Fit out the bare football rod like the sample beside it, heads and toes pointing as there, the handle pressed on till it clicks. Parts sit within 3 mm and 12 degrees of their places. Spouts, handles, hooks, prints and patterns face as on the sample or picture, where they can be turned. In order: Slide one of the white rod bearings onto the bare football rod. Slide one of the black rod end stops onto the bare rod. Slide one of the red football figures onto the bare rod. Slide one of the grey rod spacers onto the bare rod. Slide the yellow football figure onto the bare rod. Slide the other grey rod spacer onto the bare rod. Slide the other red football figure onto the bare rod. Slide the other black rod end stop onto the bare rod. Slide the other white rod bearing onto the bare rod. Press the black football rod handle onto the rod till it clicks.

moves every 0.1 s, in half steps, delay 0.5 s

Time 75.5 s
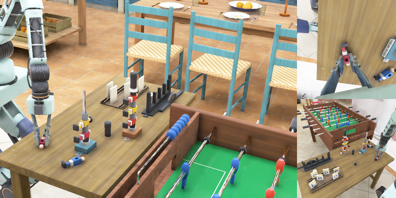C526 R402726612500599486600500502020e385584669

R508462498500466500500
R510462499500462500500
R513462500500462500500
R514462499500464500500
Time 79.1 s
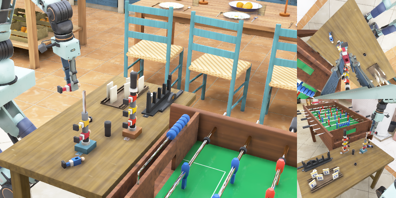C526 R436661610509599509431500572020e371579666

R513506498499486497500e512508495
R509506500500490500500
hold
R502500501
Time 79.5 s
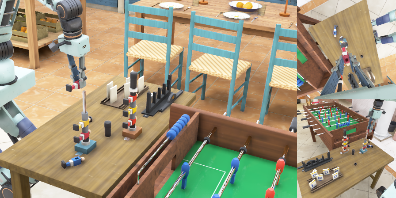C526 R443659609507599512416500554020e376582662

hold
hold
R499506497
R499514497500502500500
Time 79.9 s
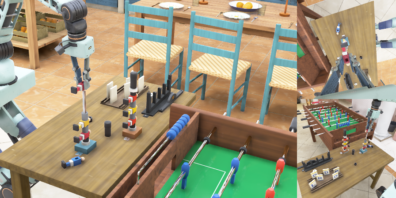C526 R445660609506599512411500545020e378584661

R500518500
R500520500
R500526500
R500534500
R500552500
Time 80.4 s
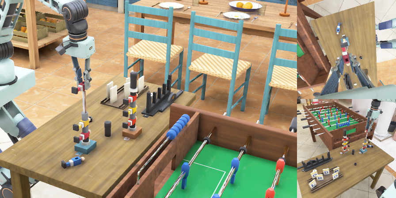C526 R445661608506599512411500545020e378584661

R500568500
R500572500
R500562500
R500546500
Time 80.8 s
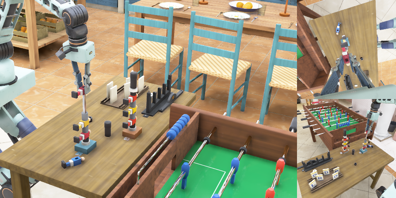C526 R445665608506599512411500546020e379584661

R500528500
R500510500
hold
hold
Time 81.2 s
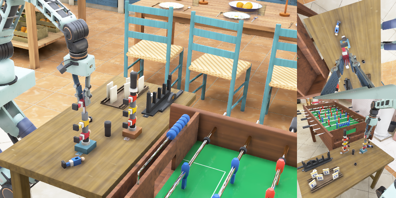C526 R445680608506599512411500546020e381586659

R498500499500500500515
hold
R500500500
hold
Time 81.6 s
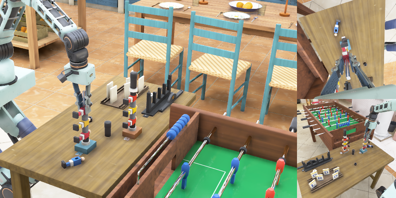C526 R445685608506599512411500546020e382587658

hold
hold
hold
hold
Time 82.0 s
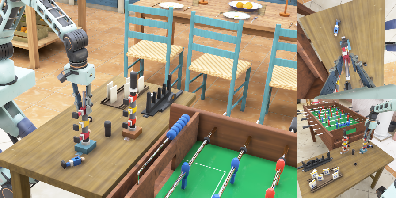C526 R445685608506599512411500546035e382587658

R494494490
R487484477
R479470459
R468458451503500499512
R450458471505500498500
R436464500507498495500
R432478541510496494500
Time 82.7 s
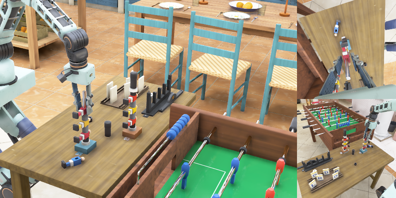C526 R444684607506599512411500546035e381587657

R439496571512498495500
R456514590511498497500
R472530598511496497500
R491542600514496496500
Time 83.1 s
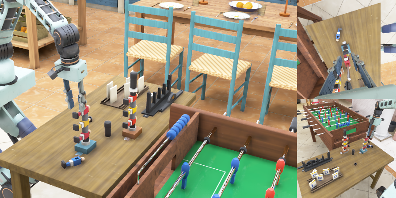C526 R437677599507599514411500546042e378586655

R505548596514496496500
R518556589512496495500
R526560587512496495500
R533564582514496496500
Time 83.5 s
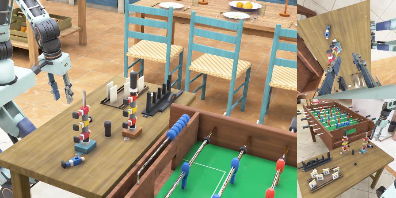C526 R424677616512597522410501544047e364577666

R540566576512496495500
R544570569512498495500
R544570565512498495500
R543570555512498495500
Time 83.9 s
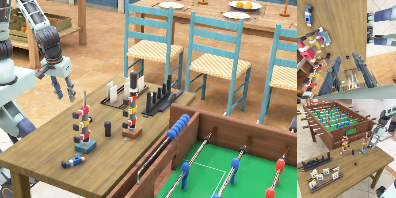C526 R426688636515594531409501541047e365576668

R539566546510498494500e550534470
R528552529507498495500
R515532515
R504516505501500498500
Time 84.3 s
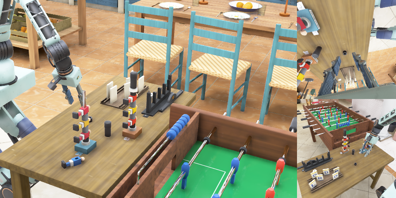C526 R434703653516590540408500539047e373581663

hold
R500500500
hold
R500500500
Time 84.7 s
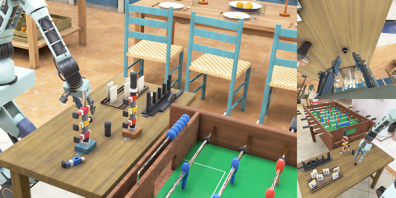C526 R442716661518587546407500537047e382587658

R501508503
R502518505
R504530509
R506538510
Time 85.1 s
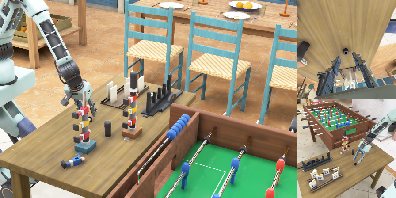C526 R442717662518587546407500537047e382588657

R503534511
R503522506
R501510503
hold
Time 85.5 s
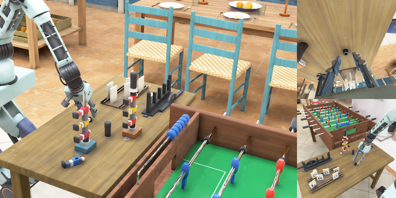C526 R442721663518587546407500537047e384589656

hold
R500500500500500500460
R500500500500500500460
R500500500500500500460
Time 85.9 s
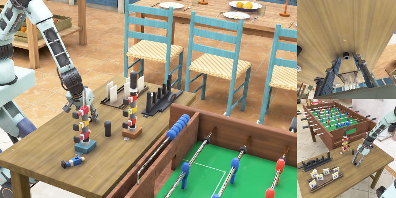C526 R443726664518587546407500537047e387592654

R500500500500500500461
hold
hold
hold
hold
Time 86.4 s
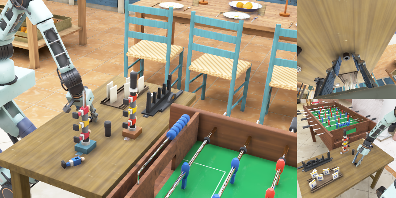C526 R443726664518587546407500537033e387592654

hold
hold
R499488497500502500500
R500470496500504500500
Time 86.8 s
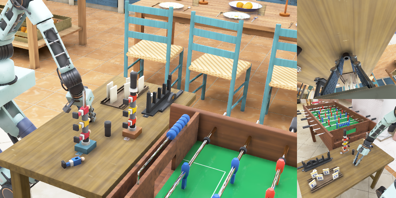C526 R443726664518587546407500537024e387592654

R500446491500512500500
R500428484500522500500
R499414472502530501500
R500408462502532501500
R501406455502534501500
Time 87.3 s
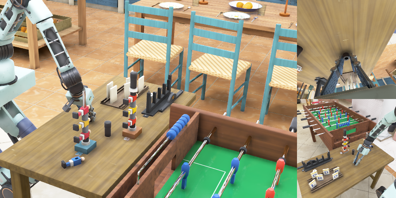C526 R443723664519587546408500538024e385590655

R502410451502534501500
R503412445500534500500
R503414440500534500500
R502416437500534500500
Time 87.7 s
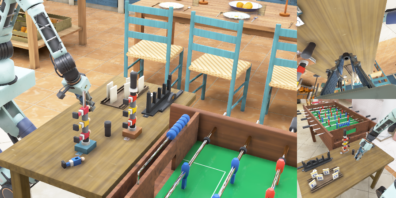C526 R443705658528587541418500557024e373581663

R503420436502534501500
R503424431502534501500
R502426426500534500500
R501434423500534500500
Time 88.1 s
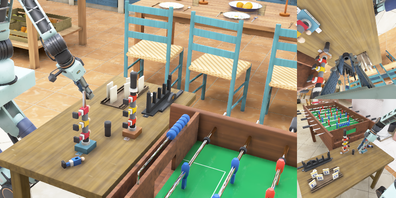C526 R443685646538586532435500576024e363575671

R501440419500534500500
R504458418500530500500
R504474420500528500500
R503494440498522499500
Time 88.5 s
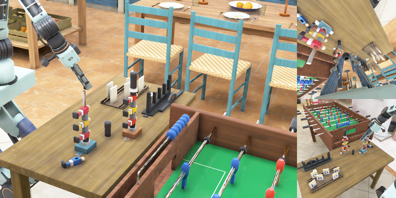C526 R444670633544586524454499589024e358573674

R501506464498514499500
R500506484
hold
hold
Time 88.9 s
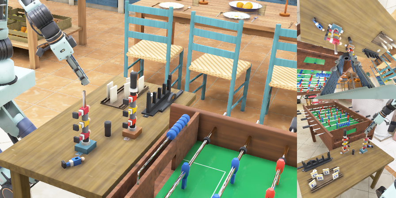C526 R444658614549586512479498598024e358573672

hold
hold
R502508501
R501514503
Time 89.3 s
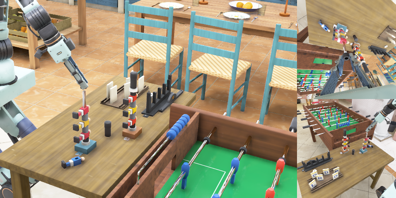C526 R444659608550586508485499599024e359574671

R501518503
R502518501
R501520498
R500522500
R499534502
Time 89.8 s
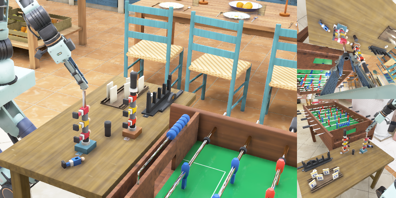C526 R444660609550586508485499599024e359574671

R500546500
R500556500
R500556500
R500542500
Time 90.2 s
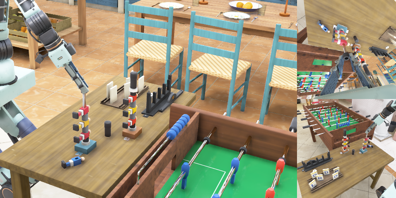C526 R444664609550586508485499599024e360574670

R500526500
hold
R499502502
hold
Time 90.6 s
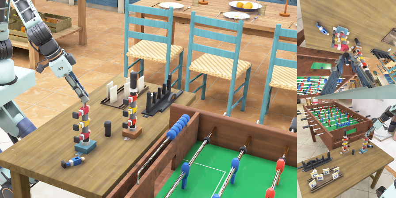C526 R444676609550586508485499599024e363576666

hold
R500502500500500500515
hold
hold
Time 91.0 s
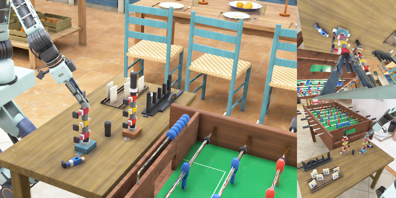C526 R444679609550586508485499599024e364577665

hold
hold
hold
hold
hold
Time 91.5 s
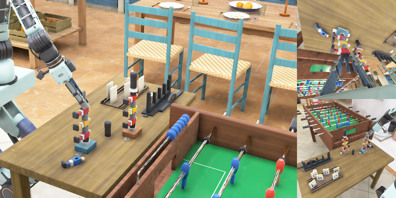C526 R444680609550586508485499599034e364577665

R489492499
R474482497
R451466494500502504500
R437454495499502511517
R442450510498502517500
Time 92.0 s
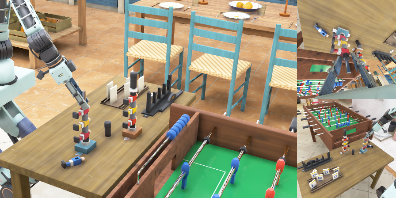C526 R444680609550586508485499599039e364577665

R461456531498504524500
R497472560498504529500
R530490580497504530500
R553506590495506529500
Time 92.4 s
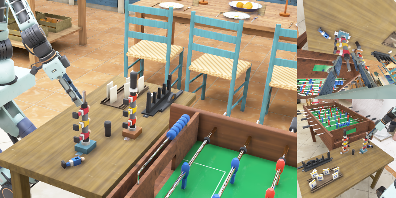C526 R435673608547588507486500599040e358574670

R561514590496506528500
R564518587497506526500
R567524586498506524500
R569526587500506521500
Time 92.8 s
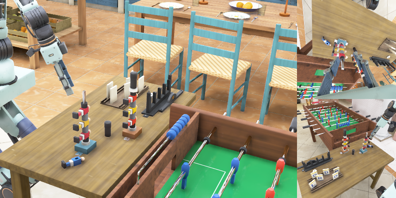C526 R431666617533594504489499599056e355572677

R566528584501506519500
R564528583500506516500
R565530585500506513500e576534519
R563530584501508512500e574538522
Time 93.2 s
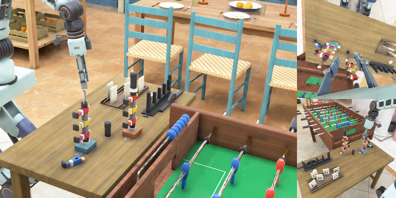C526 R447670639510599500494500600056e366574679

R563532584500506509500
R564534583501506507500
R565536585502506505500
R563536584501506503500
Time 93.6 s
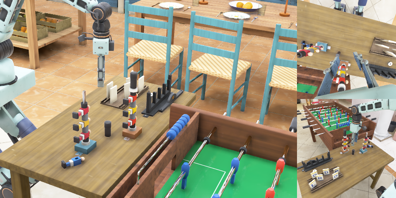C526 R462676658497600500499500600056e383581680

R561536585499506502500
R562538588501506498500
R561540585500506496500
R558540586499508493500
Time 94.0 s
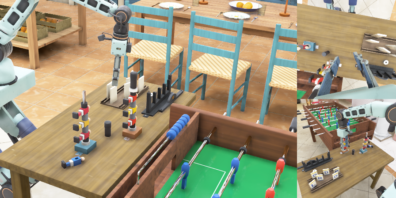C526 R474682674490600501504500600056e395588684

R558540586500508491500
R558542586499506488500
R556544585498506487500
R554546586499506486500
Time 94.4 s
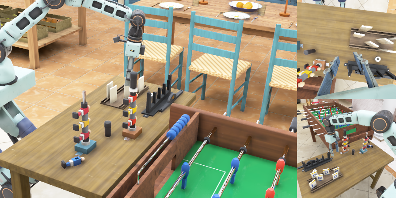C526 R489692695490599501509500600056e411603693

R552550585499506481500
R546554575497506480500
R538554564497506480500
R527546542499504486500
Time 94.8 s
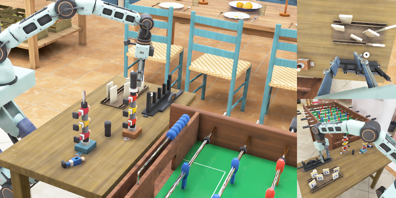C526 R502701714496600500514501599056e419615702

R514532521499502490500
R506516506499502493500
hold
hold
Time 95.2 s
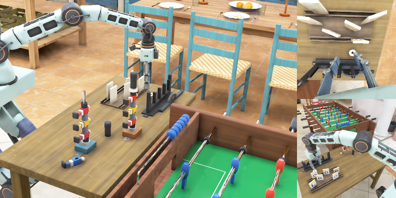C526 R511711730507600498519501598056e421623710

hold
R502508501
R503518499
R503532499
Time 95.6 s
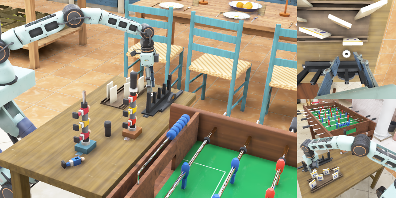C526 R513717734514599497521500598056e422627715

R503538499
R503534499
R503524499
hold
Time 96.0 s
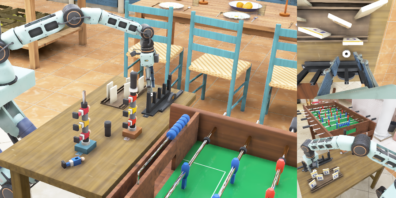C526 R514718734514599497521500598056e421626715

R500504500
R500500500500500500460
R500500500500500500460
R500500500500500500460
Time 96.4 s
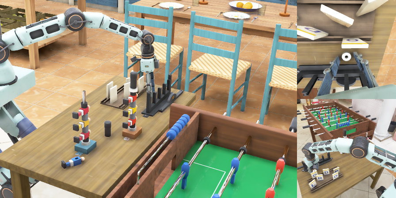C526 R514726734514599497521500598056e423631715

R500500500500500500460
R500500500500500500466
hold
hold
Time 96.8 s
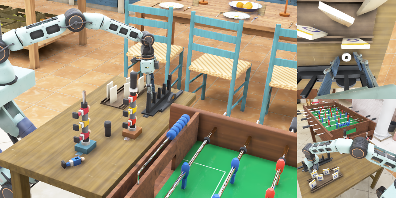C526 R514726734514599497521500598047e423631715

hold
R497486496
R495468493
R487446475
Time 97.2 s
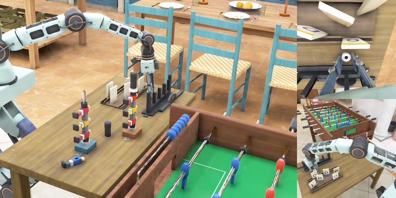C526 R514726734514599497521500598033e423631715

R475432457
R467426439
R461428429
R457434424
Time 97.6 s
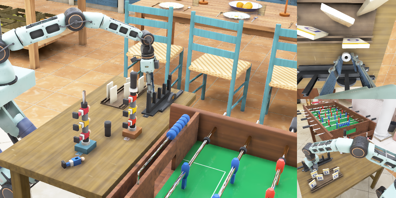C526 R514723733514599497521500598032e422628715

R455436419
R454438416
R453442415
R453446415
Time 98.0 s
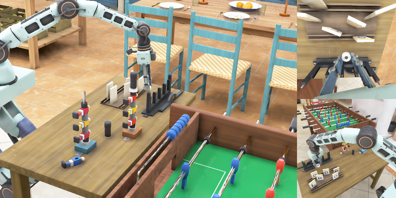C526 R507708721515599497521500598032e415611708

R454448416
R454448413501500503500
R452452413
R452454413
